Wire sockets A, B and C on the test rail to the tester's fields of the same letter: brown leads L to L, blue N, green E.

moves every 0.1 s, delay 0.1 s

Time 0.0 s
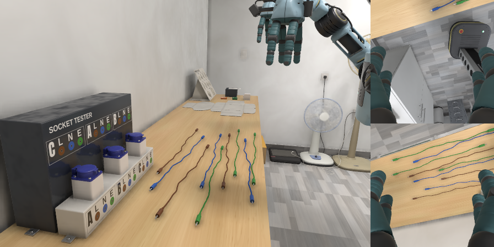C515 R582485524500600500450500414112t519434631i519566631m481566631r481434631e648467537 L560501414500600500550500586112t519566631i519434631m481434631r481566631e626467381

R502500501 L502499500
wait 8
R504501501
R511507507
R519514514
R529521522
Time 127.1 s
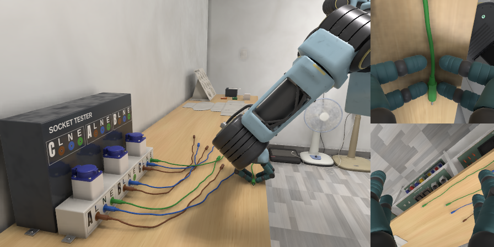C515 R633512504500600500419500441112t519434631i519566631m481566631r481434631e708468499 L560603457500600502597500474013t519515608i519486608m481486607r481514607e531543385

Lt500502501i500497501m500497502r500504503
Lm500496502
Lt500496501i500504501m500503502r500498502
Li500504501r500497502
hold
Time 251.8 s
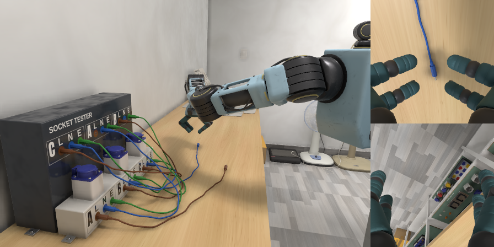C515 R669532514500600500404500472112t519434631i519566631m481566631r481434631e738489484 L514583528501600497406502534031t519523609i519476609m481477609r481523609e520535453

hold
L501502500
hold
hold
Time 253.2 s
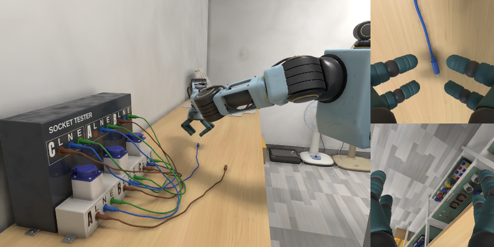C515 R669532514500600500404500472112t519434631i519566631m481566631r481434631e738489484 L515588532500600498406501534027t519521609i519478609m481478609r481522609e523536456

L502530504500480500500t500499500i500501500m500501500r500499500
L502529502500484500500t500496498i500507497m500506497r500494497
L501527501500489501500t500498500i500502500m500502500r500498500
L501521500t500496498i500507497m500506497r500494497
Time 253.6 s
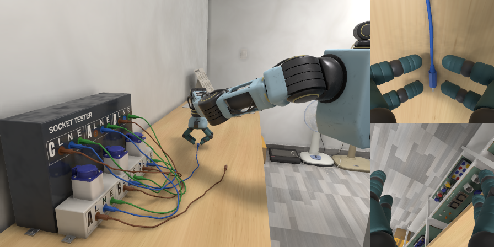C515 R669532514500600500404500472112t519434631i519566631m481566631r481434631e738489484 L516598533501600498401501513018t519517608i519483608m481483608r481517608e526539458

L501516499t500501501i500499501m500499501r500501501
L500509499t500501501i500499501m500499501r500501501
Lm500498502
Lr500501502
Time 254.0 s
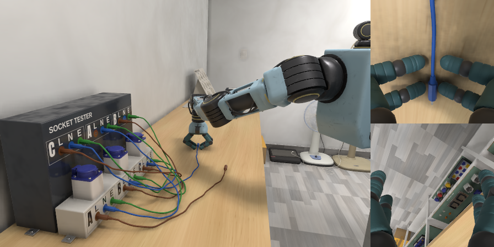C515 R669532514500600500404500472112t519434631i519566631m481566631r481434631e738489484 L516603533500600498401500510015t519516608i519485608m481485607r481515607e528541459

Li500499501m500499502
Lr500502502
Lt500496501i500504501m500503502r500497502
hold
Lt500495500m500504501r500496501
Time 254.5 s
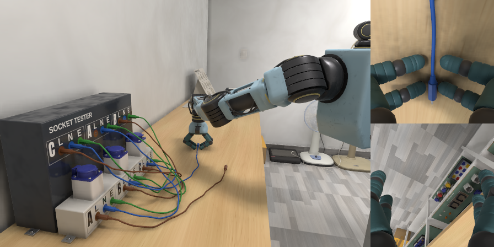C515 R669532514500600500404500472112t519434631i519566631m481566631r481434631e738489484 L516603533500600498401500510013t519514609i519485609m481485608r481515608e528541459

L500503498t500495500i500505500m500504501r500496501
Lt500495500i500505500m500499501r500501501
Lt500495500i500505500
Lt500495500i500505500
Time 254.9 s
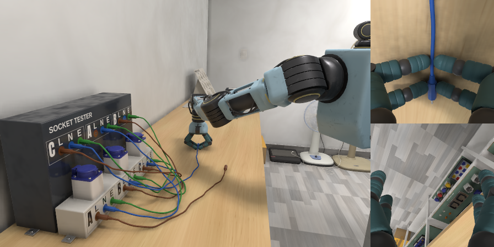C515 R669532514500600500404500472112t519434631i519566631m481566631r481434631e738489484 L516603533500600498401500510001t519508609i519491609m481488608r481512608e528541459

L500502498t500495500i500505500r500501501
Lt500495500m500499501
Lt500498498i500503498m500503499r500497499
Lt500495495i500509493m500509495r500491495
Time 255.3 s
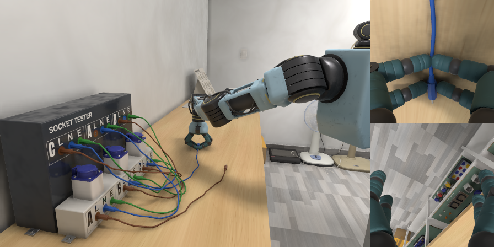C515 R669532514500600500404500472112t519434631i519566631m481566631r481434631e738489484 L516603533500600498401500510000t519506610i519492610m481487609r481513609e528541459

Lt500492493i500513489m500514491r500487491
Lt500491492i500514488m500513490r500487490
Li500514489
Lm500512491r500488491
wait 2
L498491497
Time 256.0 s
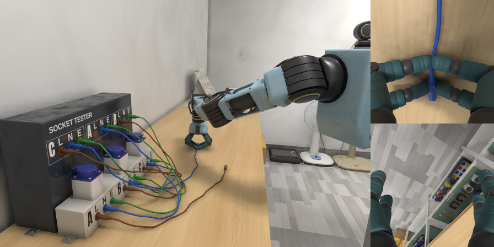C515 R669532514500600500404500472112t519434631i519566631m481566631r481434631e738489484 L516603533500600498401500510000t519506609i519493608m481490607r481510607e528541459

L496480494500499500500
L491468487501495500500
L485460478501489500500
L478455468500481499500
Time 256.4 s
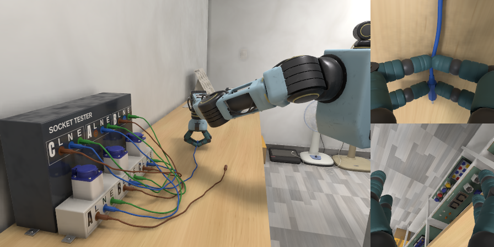C515 R669532515500600500404500472112t519434631i519566631m481566631r481434631e738489484 L515598532500600498400500508000t519506609i519493608m481490607r481510607e525540456

L472453460500475499500
L469453455500470499500
L468452453500467500500
L468452452500465500500
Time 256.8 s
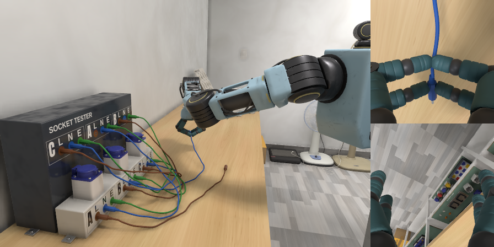C515 R669532514500600500404500472112t519434631i519566631m481566631r481434631e738489484 L506582520500600499402500481000t519506609i519493608m481490607r481510607e515537444

L467451452500463500500
L467452452500463499500e481473463
L467453451499462499500e484471463
L465458449499463500500
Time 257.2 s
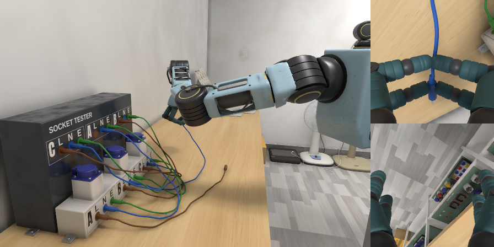C515 R669532514500600500404500472112t519434631i519566631m481566631r481434631e738489484 L494565503500600501419500442000t519506609i519493608m481490607r481510607e508531430

L464464447500465500500
L462475445500468500500
L461487447500472500500
L463501456499477500500
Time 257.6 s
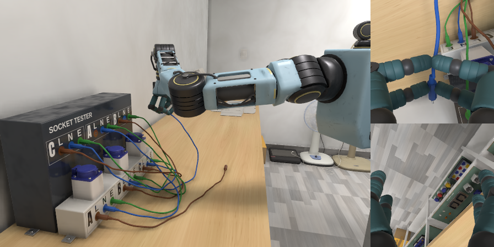C515 R669532514500600500404500472112t519434631i519566631m481566631r481434631e738489484 L482553485500600501450501413000t519506609i519493608m481490607r481510607e504521415

L466511469499483500500
L473515484
L481515494500496501500
L490510499
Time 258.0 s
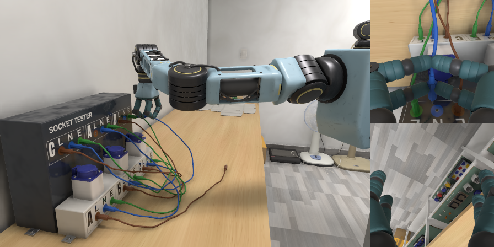C515 R669532514500600500404500472112t519434631i519566631m481566631r481434631e738489484 L469555473501600500472500404000t519506609i519493608m481490607r481510607e504517407

hold
hold
hold
hold
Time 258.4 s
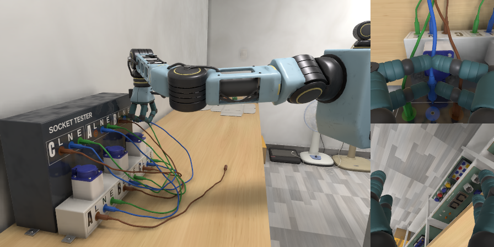C515 R669532514500600500404500472112t519434631i519566631m481566631r481434631e738489484 L466558473500600500473500404000t519506609i519493608m481490607r481510607e504517407

hold
hold
hold
L502498500
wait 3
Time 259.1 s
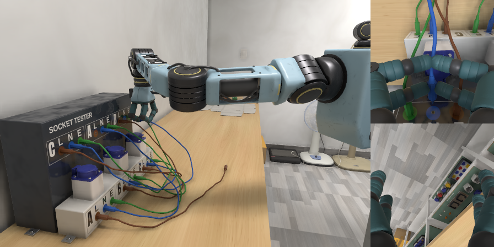C515 R669532514500600500404500472112t519434631i519566631m481566631r481434631e738489484 L466558473500600500472500404000t519506609i519493608m481490607r481510607e504517408

hold
L497498499500500499500
L493497500499500498500
L490497501499500498500
L490498502499500498500
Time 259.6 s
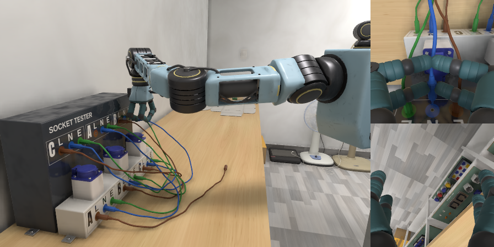C515 R669532514500600500404500472112t519434631i519566631m481566631r481434631e738489484 L465557473501600500472500404000t519506609i519493608m481490607r481510607e504518409

L492499502
L494499501
L496499501
L496499501
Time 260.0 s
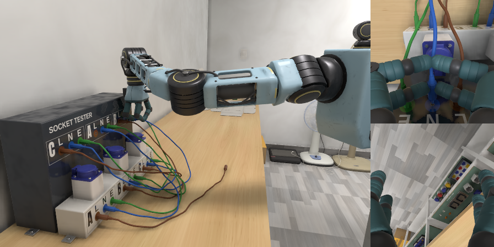C515 R669532514500600500404500472112t519434631i519566631m481566631r481434631e738489484 L462557474503600499473500404000t519506609i519493608m481490607r481510607e504521414

L496499501
L497499500
hold
hold
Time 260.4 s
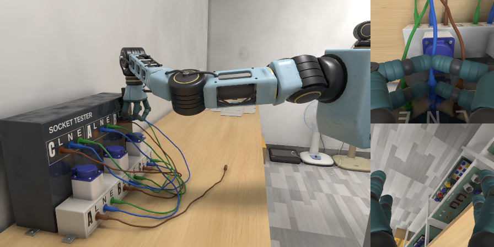C515 R669532514500600500404500472112t519434631i519566631m481566631r481434631e738489484 L460557475503600499472500404000t519506609i519493608m481490607r481510607e504521416

hold
L498500500t500489492i500516487m500514489r500486489
Lt500486486i500521478m500520481r500480481
L498500500t500485486m500520480r500480480
L497501500i500521477m500520480
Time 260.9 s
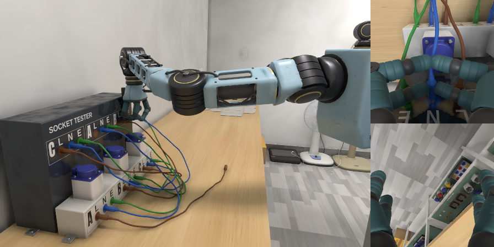C515 R669532514500600500404500472112t519434631i519566631m481566631r481434631e738489484 L460557475502600499472500404000t519505608i519493609m481490607r481510607e504521416

L495502500
L493502500
L493502501
L493501501
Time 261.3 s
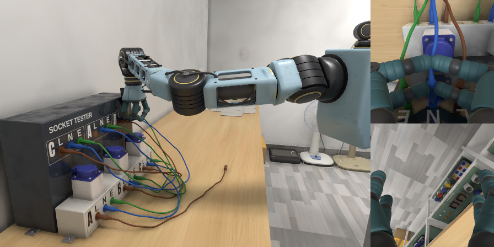C515 R669532514500600500404500472112t519434631i519566631m481566631r481434631e738489484 L459557475503600499472500404000t519505608i519493609m481490607r481510607e504521418

L492502501
L491502501
L490502501
Lm500519481r500481481
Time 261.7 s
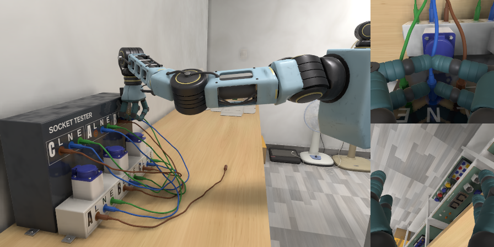C515 R670532514500600500404500472112t519434631i519566631m481566631r481434631e738489484 L459557475502600499472500404000t519505608i519493609m481491607r481509607e504522419

hold
hold
L498502499
L501502498
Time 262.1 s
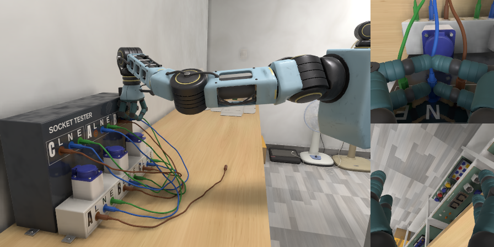C515 R670532514500600500404500472112t519434631i519566631m481566631r481434631e738489484 L458557475502600499473500404000t519505608i519493609m481491607r481509607e504522420

L504502498
L505501498
L503501498
L500502499
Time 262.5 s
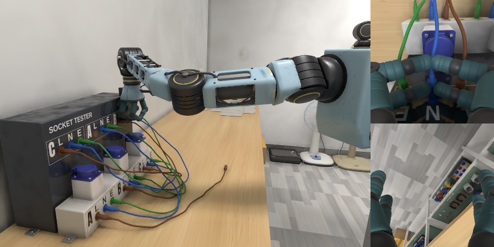C515 R669532515500600500404500472112t519434631i519566631m481566631r481434631e738489484 L458557475502600499473500404000t519505608i519493609m481491607r481509607e504521418

hold
hold
hold
L500502499
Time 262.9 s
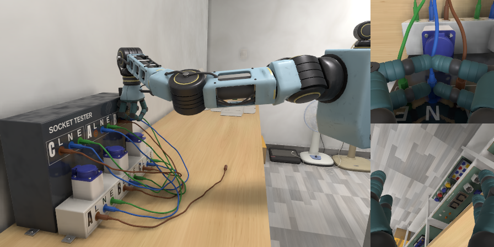C515 R669532514500600500404500472112t519434631i519566631m481566631r481434631e738489484 L458557475502600499473500404000t519505608i519493609m481491607r481509607e504521419

hold
L500500499500500500500
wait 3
L501500499500500500500
hold
hold
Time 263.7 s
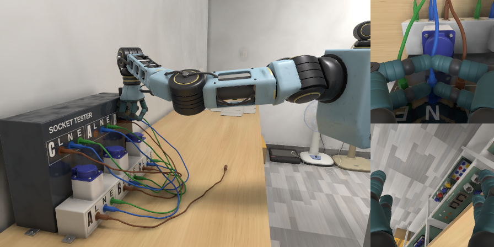C515 R669532514500600500404500472112t519434631i519566631m481566631r481434631e738489484 L458557475502600499473500404000t519505608i519493609m481491607r481509607e504521418

hold
L501499499
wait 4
L501500499t500487487i500520479m500517483r500482483
L500501499t500498495i500509490m500508493r500492493
L500502499t500512499i500492498m500493500r500507500
Lt500517501i500484501m500486503r500514503
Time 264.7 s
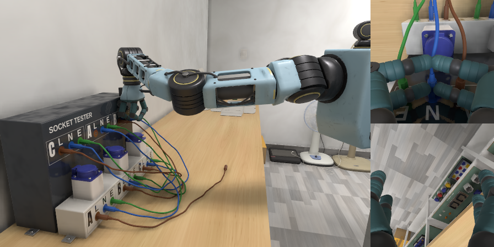C515 R669532514500600500404500472112t519434631i519566631m481566631r481434631e738489484 L458557475502600499473500404000t519506608i519494608m481491607r481509607e504521418

Lt500518502i500481502m500484503r500516503
L500501499500500499500t500510502i500487502
Lm500492502r500510502
Li500499500m500493502
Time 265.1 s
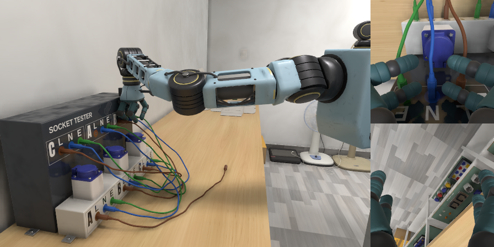C515 R669532514500600500404500472112t519434631i519566631m481566631r481434631e738489484 L458557475502600499473500404030t519524609i519477609m481479608r481520607e504521419

L502497499t500499500r500508503
L504487499r500508504
L512477497500504500500m500494503
L528471493500512500500m500498501r500503502
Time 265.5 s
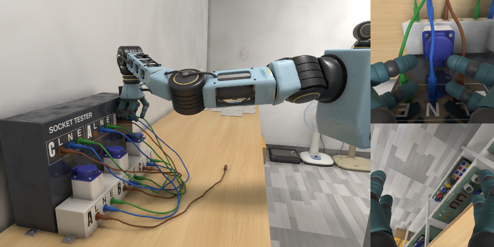C515 R669532514500600500404500472112t519434631i519566631m481566631r481434631e738489484 L458555475502600499472500404030t519523609i519477609m481475609r481525609e504521419

L545476491500522500500m500501500r500499500
L561491491500532500500m500502499r500497499
L570506492500539499500
L574517494499543498500
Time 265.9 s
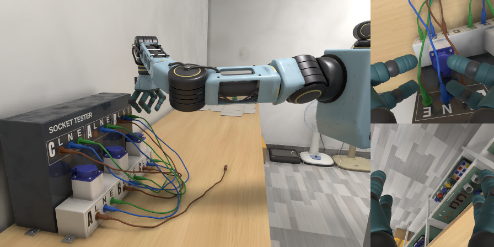C515 R669532514500600500404500472112t519434631i519566631m481566631r481434631e738489484 L473548473500600499447499415030t519523609i519477609m481475609r481525610e504517409

L572522495499545498500m500501500
L569524496500546498500m500501500
L566526496500546498500
L564529496500546497500
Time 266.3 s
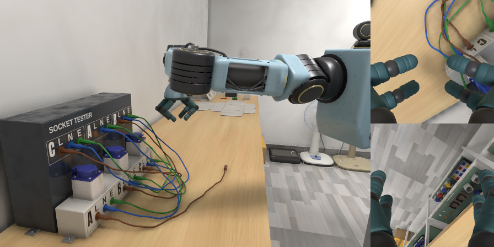C515 R669532514500600500404500472112t519434631i519566631m481566631r481434631e738489484 L498556472499600498411498455030t519523609i519477609m481476609r481523610e505507397

L563534496500546498500
L562539496500546498500
L559543496500544498500
L554544497500539498500
